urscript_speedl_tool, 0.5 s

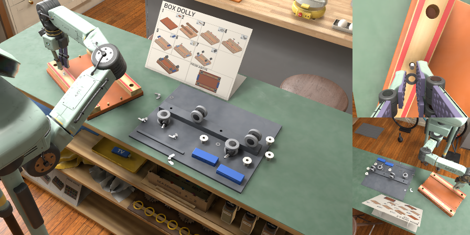R -449 911 1247, 0 100 0, 54 0 84, 12. Base. Camera 1894, 2 69 72, 100 -2 0

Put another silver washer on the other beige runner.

speedl(in_tool([0.003, 0.001, 0.007, 0.00, 0.00, 0.00]), a=5)
rq_move(255)
set_base([0.000, 0.000, 0.000])
